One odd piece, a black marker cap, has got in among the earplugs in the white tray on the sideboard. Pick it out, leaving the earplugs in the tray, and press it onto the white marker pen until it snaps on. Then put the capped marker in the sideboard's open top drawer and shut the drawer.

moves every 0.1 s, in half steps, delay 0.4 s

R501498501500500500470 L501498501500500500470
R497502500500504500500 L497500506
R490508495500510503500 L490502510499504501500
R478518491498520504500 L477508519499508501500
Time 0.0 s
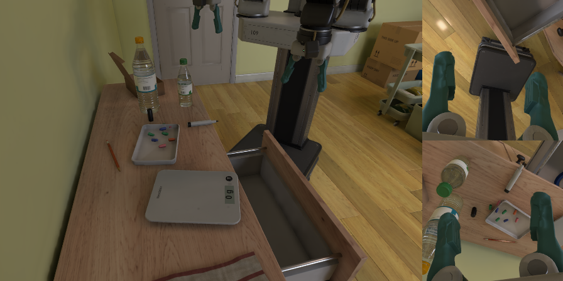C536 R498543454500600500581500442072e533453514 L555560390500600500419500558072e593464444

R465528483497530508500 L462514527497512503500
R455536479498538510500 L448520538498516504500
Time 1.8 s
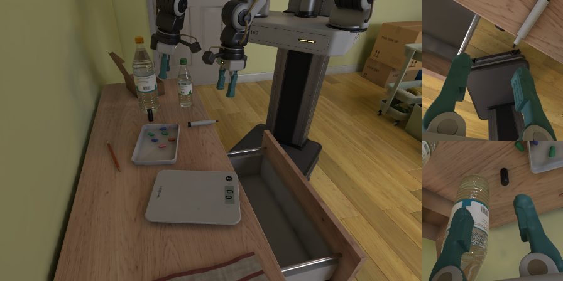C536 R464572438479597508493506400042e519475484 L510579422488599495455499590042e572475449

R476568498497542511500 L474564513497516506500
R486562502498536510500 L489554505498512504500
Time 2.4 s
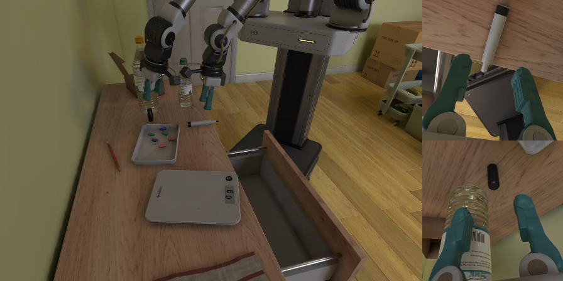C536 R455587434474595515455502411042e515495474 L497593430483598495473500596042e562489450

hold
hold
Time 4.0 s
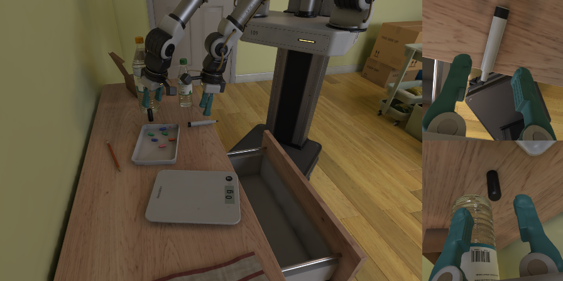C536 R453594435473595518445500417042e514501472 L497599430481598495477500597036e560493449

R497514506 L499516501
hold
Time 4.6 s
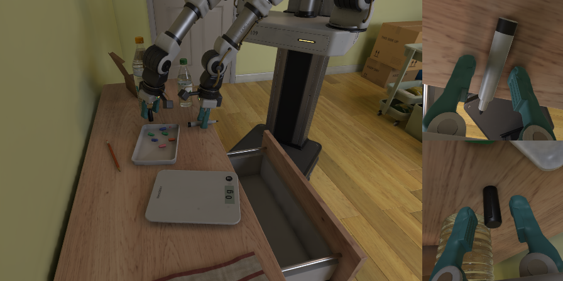C536 R450605437473595518445500417034e511511472 L495611429482598495477500597034e557504449

R501496501
hold
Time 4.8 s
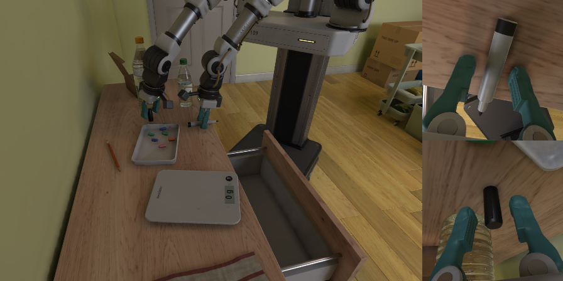C536 R450606437473595518445500417034e511511472 L494611429481598495477500597034e557504449

hold
hold
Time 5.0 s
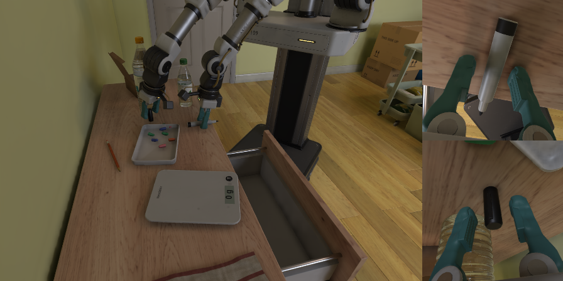C536 R450606437473594519445500417034e511511472 L495611429482598495477500597034e557504449

hold
R506482497 L504480502
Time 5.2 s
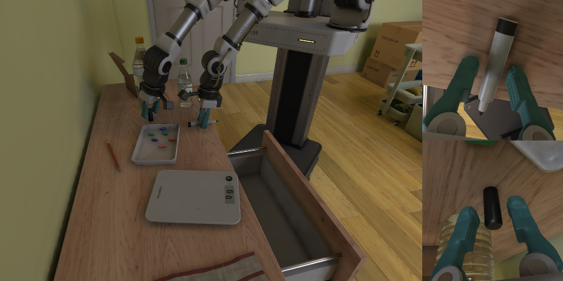C536 R450606437473594519445500417020e511511472 L495611429482598495477500597018e557504449

R511464495497502500500 L508460503501500501500
R523436492497508497500 L510432505507492502500
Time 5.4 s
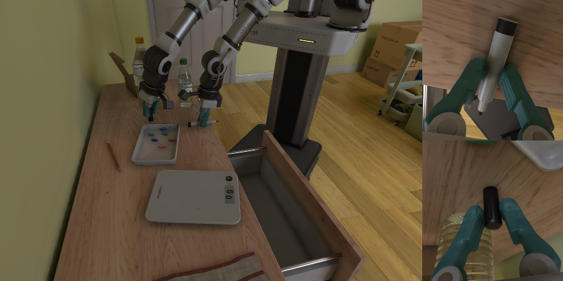C536 R450605437473594519445500417015e511511472 L495611429482598495477500597014e557504449

R531418495495514494500 L510418505514484500500
R531422501493524490500 L503428503520474501500
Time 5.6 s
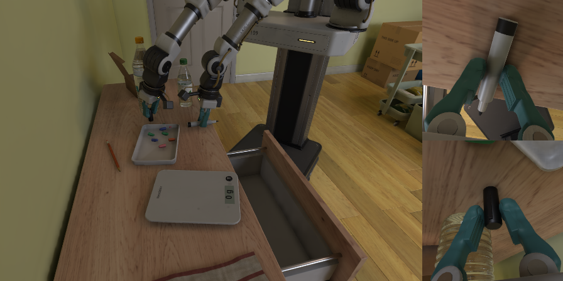C536 R450605437473594519445500417015e511511472 L495611429482598495477500597014e557504449

R528440509490532487500 L496452504524470502500
R525456515489536486500 L490468504527466502500
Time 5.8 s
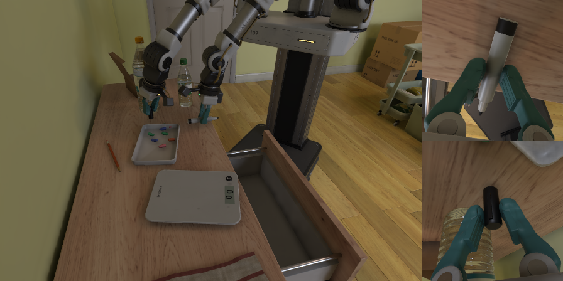C536 R451601436473595518444499417015e512508472 L495606430481598496476499597014e558501449

R525460515488536484500 L490470504527466502500
R525460515488536484500 L490468504527466502500
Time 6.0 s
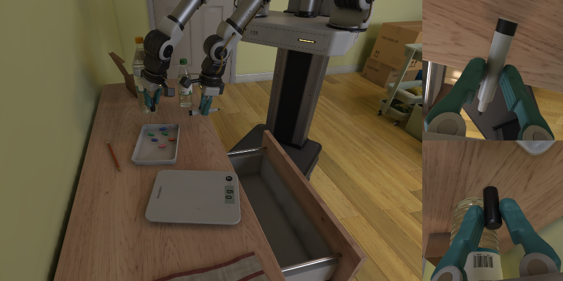C536 R454593435476596517440499420015e514502472 L496598430481598500470494595014e560495448

R525458515488536484500 L490468504525466504500
R524458516488536484500 L489470502525466504500
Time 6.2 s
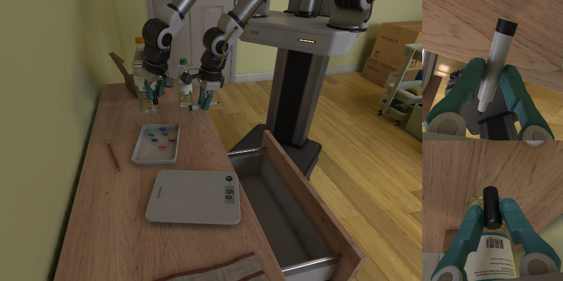C536 R456589436480597517433499426015e514496474 L495595430480598504463489592014e562492446

R525458515488536484500e486462532 L490470504525466504500
R524458516488536484500e479460542 L490470501528466504500
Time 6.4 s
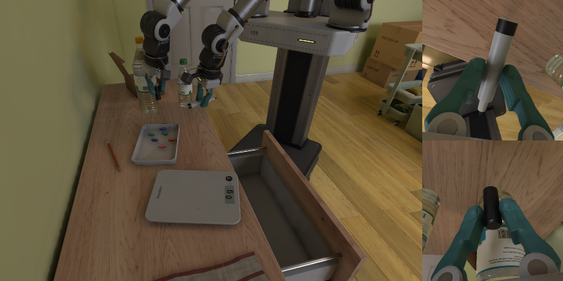C536 R459584438489598514423500436015e514492476 L494591431478597512450479584014e564492444

R524458513488536484500e477460546 L490468504528466504500
R524458513488536484500e482462545 L490468501525466504500
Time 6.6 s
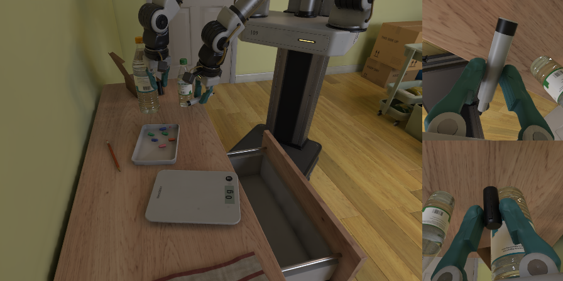C536 R461581439495599510416502446015e514488478 L493588431476595517441471575014e565492443

R524458513488536484500e487464542 L489468502525466504500
R522458515488536484500 L490470504525466504500
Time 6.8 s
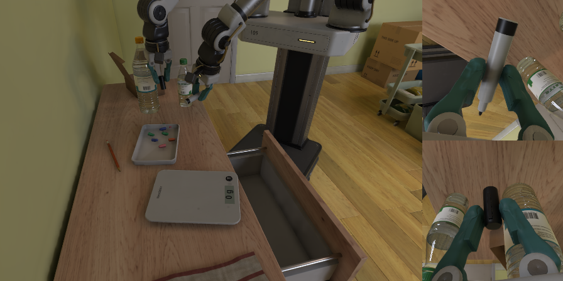C536 R463577440501600506410504457015e513484481 L491586431472593523433464565014e566492441

R524458513488536484500 L489468502527466502500
R524458513488536484500 L490468501525466504500
